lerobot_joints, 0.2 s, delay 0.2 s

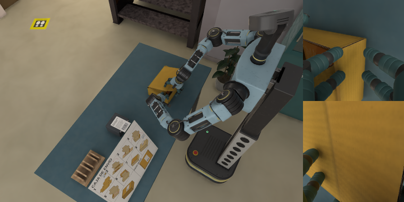R joints 71 6 -105 86 51 -73 -87, 459 44 904, 34 -1 -94, -94 3 -34, 87, tips 18 -53 132, 19 50 132, -19 51 132, -19 -50 131. L joints 40 43 -66 79 95 -56 -74, 470 134 860, 0 -60 -80, 0 80 -60, 25, tips 18 20 131, 19 -21 132, -19 -19 131, -19 20 131. Torso joints 816. Base. Camera 58 837 2121, 32 -43 -84, -83 -55 -4
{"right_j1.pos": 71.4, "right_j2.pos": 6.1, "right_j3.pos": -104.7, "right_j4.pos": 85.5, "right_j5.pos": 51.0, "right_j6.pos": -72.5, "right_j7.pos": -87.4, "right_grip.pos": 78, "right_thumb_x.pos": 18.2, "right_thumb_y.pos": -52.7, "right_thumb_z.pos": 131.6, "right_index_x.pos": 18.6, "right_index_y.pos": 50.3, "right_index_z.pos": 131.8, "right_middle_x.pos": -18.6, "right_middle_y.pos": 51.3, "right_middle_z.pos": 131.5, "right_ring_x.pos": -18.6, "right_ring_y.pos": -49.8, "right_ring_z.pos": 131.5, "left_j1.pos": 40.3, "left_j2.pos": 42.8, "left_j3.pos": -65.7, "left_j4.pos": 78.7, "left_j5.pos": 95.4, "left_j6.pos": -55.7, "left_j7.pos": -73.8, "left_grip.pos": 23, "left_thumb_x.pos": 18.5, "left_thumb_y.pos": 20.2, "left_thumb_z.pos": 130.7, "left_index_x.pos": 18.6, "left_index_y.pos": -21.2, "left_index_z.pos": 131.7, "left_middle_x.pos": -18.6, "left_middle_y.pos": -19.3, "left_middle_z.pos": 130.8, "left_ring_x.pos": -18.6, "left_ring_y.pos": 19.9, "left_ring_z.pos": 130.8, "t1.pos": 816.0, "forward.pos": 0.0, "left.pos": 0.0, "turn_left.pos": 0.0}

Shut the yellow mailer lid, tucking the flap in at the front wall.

{"right_j1.pos": 71.6, "right_j2.pos": 8.0, "right_j3.pos": -102.9, "right_j4.pos": 87.5, "right_j5.pos": 56.6, "right_j6.pos": -73.5, "right_j7.pos": -91.6, "right_grip.pos": 92, "right_thumb_x.pos": 18.2, "right_thumb_y.pos": -58.5, "right_thumb_z.pos": 131.4, "right_index_x.pos": 18.6, "right_index_y.pos": 59.9, "right_index_z.pos": 131.0, "right_middle_x.pos": -18.6, "right_middle_y.pos": 62.3, "right_middle_z.pos": 130.4, "right_ring_x.pos": -18.6, "right_ring_y.pos": -61.5, "right_ring_z.pos": 130.5, "left_j1.pos": 40.2, "left_j2.pos": 42.6, "left_j3.pos": -66.5, "left_j4.pos": 78.7, "left_j5.pos": 94.1, "left_j6.pos": -55.3, "left_j7.pos": -73.4, "left_grip.pos": 9, "left_thumb_x.pos": 18.5, "left_thumb_y.pos": 20.5, "left_thumb_z.pos": 130.8, "left_index_x.pos": 18.6, "left_index_y.pos": -3.1, "left_index_z.pos": 125.7, "left_middle_x.pos": -18.6, "left_middle_y.pos": -22.4, "left_middle_z.pos": 131.2, "left_ring_x.pos": -18.6, "left_ring_y.pos": 20.0, "left_ring_z.pos": 130.7, "t1.pos": 815.4, "forward.pos": 0.0, "left.pos": 0.0, "turn_left.pos": 0.0}
